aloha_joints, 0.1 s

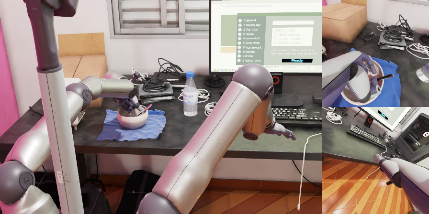R joints 15 33 112 -112 20 105, 593 -366 838, -3 0 -100, 94 -34 -3, 33, tips 61 114 82, 33 159 106, 5 170 111, -22 160 106. L joints -3 72 44 -38 31 89, 822 200 808, 29 -53 -79, -62 -74 26, 0, tips 16 -36 112, 24 -62 113, 6 -32 81, -11 -28 72. Camera -775 -554 1675, 83 35 -43, 36 -93 -5
[-0.053, 1.251, 0.763, -0.658, 0.549, 1.546, 0.00, 0.016, -0.036, 0.112, 0.024, -0.062, 0.113, 0.006, -0.032, 0.081, -0.011, -0.028, 0.072, 0.254, 0.572, 1.955, -1.951, 0.347, 1.828, 0.32, 0.061, 0.114, 0.082, 0.033, 0.159, 0.106, 0.005, 0.170, 0.111, -0.022, 0.160, 0.106]

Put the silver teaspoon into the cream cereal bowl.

[-0.053, 1.250, 0.763, -0.657, 0.549, 1.545, 0.03, 0.017, -0.032, 0.113, 0.025, -0.070, 0.114, 0.005, -0.035, 0.094, -0.011, -0.030, 0.084, 0.254, 0.571, 1.956, -1.951, 0.348, 1.828, 0.32, 0.061, 0.114, 0.082, 0.034, 0.159, 0.106, 0.005, 0.170, 0.111, -0.023, 0.160, 0.106]
